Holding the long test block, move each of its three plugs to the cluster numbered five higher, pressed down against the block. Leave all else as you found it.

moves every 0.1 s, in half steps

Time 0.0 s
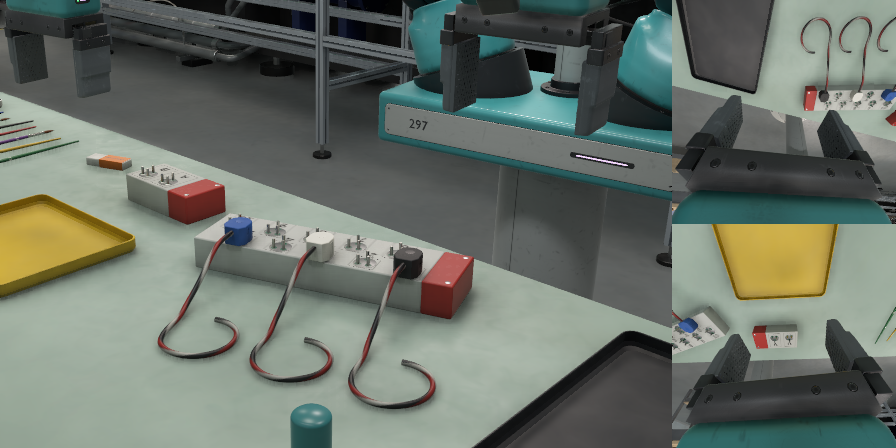C523 R426561491500600500418500557094 L535545413500600499418500558094

L500500500500500500460
R505502497499496498500 L499502503500500500460
R514504493496490498500 L496508508500498500460
R524504486495480496500 L493514514500498500460
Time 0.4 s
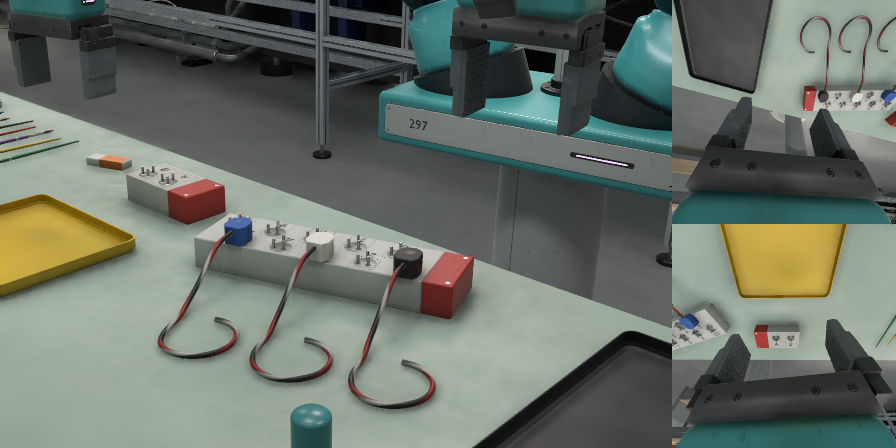C523 R427562490501600499416502555094 L535546413500600499418500557073

R534506482494474494500 L492518517500498500463
R541510478494470494500 L491520518500496500500
R544510476493466493500 L488524522500496500500
R545510477490464492500 L487524523500496500500
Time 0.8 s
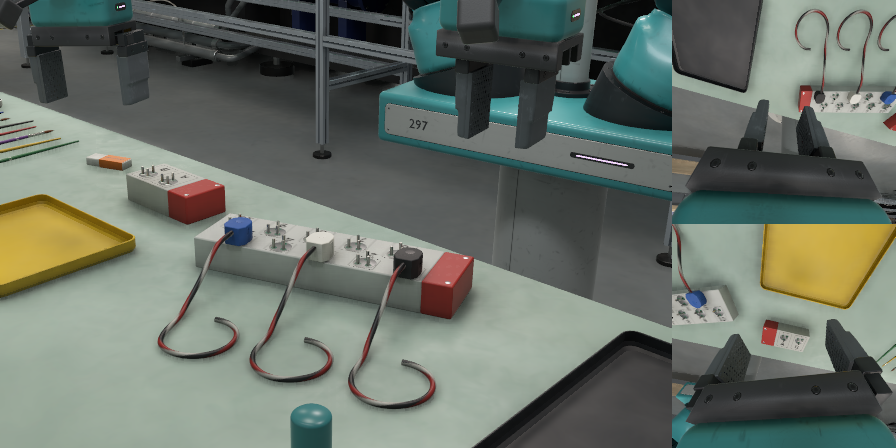C523 R437564485508600494405509530094 L532551418500600499416500555036

R545508477490464492500 L488524525500494500500
R547508476490464492500 L488524525
R547510476493464493500 L489524524500496500500
R547510476493464493500 L487524523500496500500
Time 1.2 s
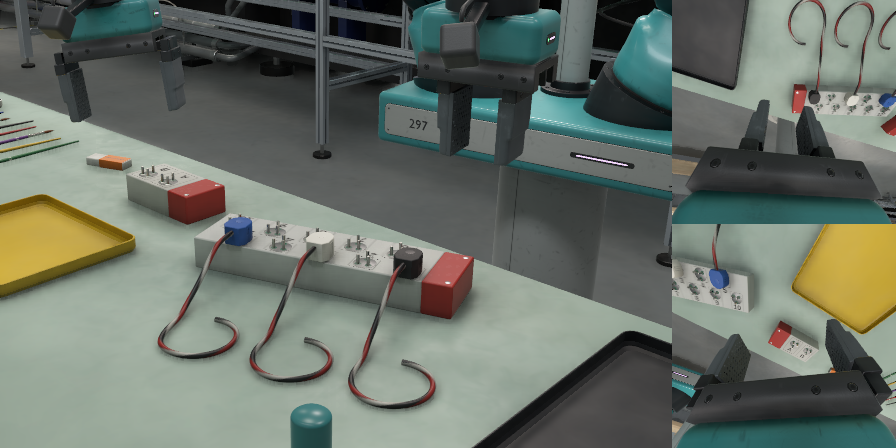C523 R447566480515598491401516502094 L530556424500600499414500552036

R547510476492466491500 L489524524500496500500
R545510477492466491500 L489524524500496500500
R545508477490464492500 L488524522500496500500
R545508477490464492500 L487524523500494500500
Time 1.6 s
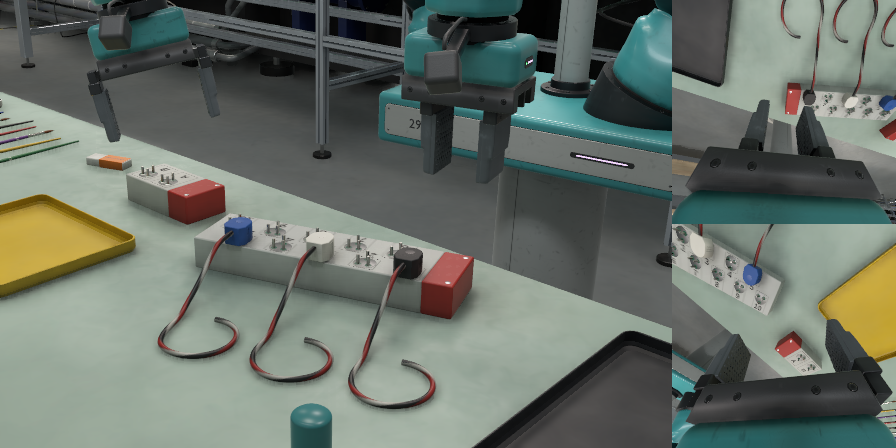C523 R458568475524596489406521474094 L527562429500600499413501549036

R545510477493464493500 L488524525
R545510477493466493500 L488524525501496502500
R547508476490466492500 L488524522501496502500
R546510479490464492500 L489524524502496499500
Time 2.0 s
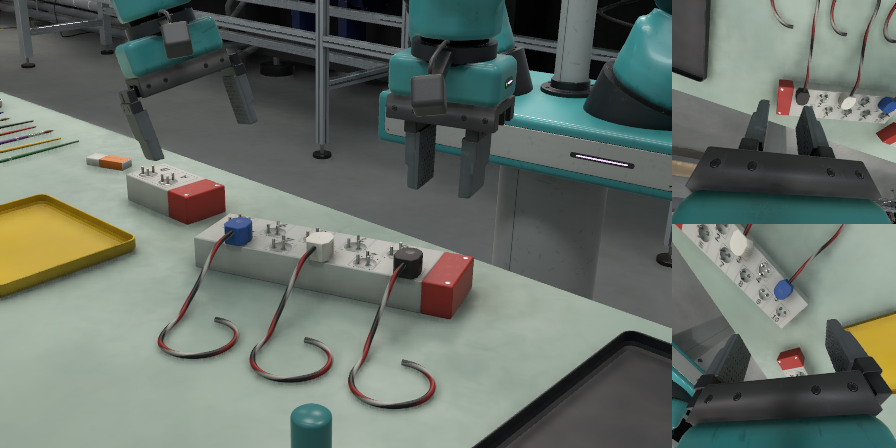C523 R468570470532594491418523448094 L524567434500600500411500546036

R546510479492464491500 L489524524500496500500
R545508477492464491500 L487524523500496500500
R545510477491466494500 L487524523500496500500
R545510477491466494500 L488524525500494500500
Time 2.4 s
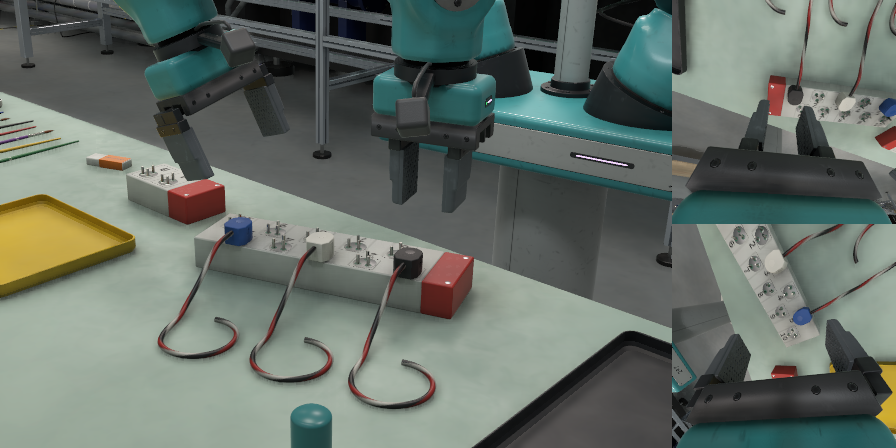C523 R478572465540592494436523426094 L521572439500600500410500543036

R548508478492464491500 L489524524
R542516480493468493500 L490532521500496500500
R535528484493472493500 L491540518
R526536488494478494500 L493544514500498500500
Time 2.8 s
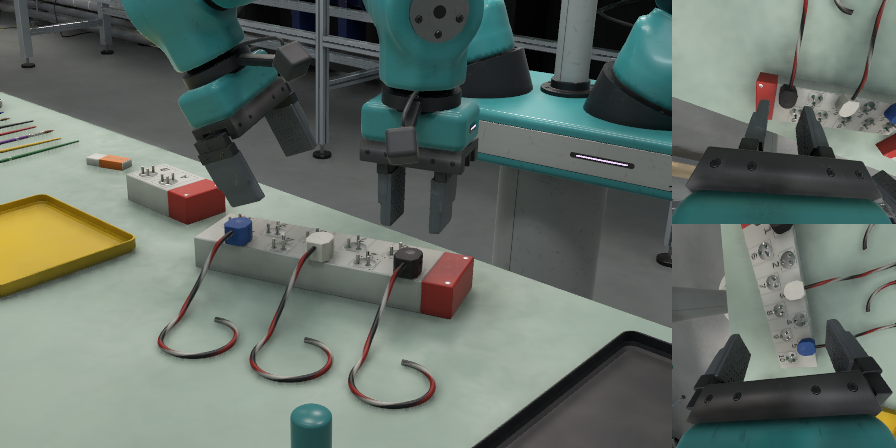C523 R486576461545589499455522413094 L519579443500600500409500541036

R519538492496486498500 L495542511
R511526495499494498500 L499530506
R503514498 L498516501
R498504501500500500500
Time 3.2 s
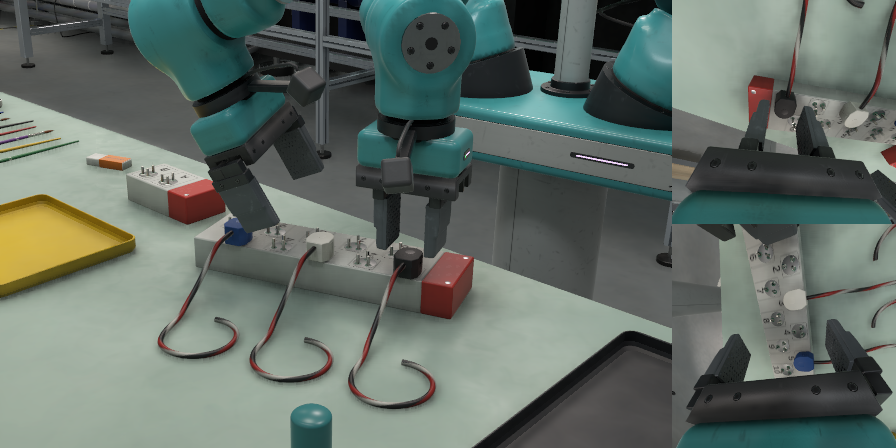C523 R489581460546589501461521410094 L519586445500600500408500540036

hold
hold
R502502499
R509516499 L499506498
R517534501 L498512497
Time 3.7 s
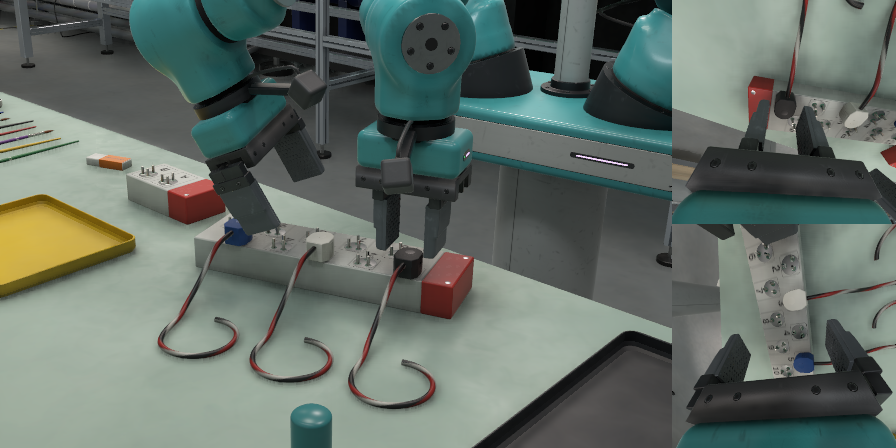C523 R489583460546589501461521410094 L519586445500600500408500540036

R524548501 L499516498
R527554501 L500518500
R524546501 L500516500
R517534501500500500490 L500512500
